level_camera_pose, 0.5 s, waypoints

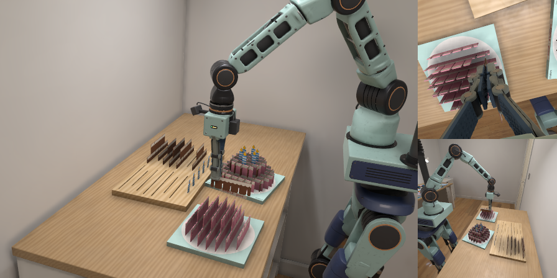R 53 518 1033, 0 100 0, 36 0 93, 1. Base. Camera 669, 2 37 93, 100 -6 0
R513630508500600500536500593001 B500500500

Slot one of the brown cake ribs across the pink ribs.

R513635508500600500536500593000
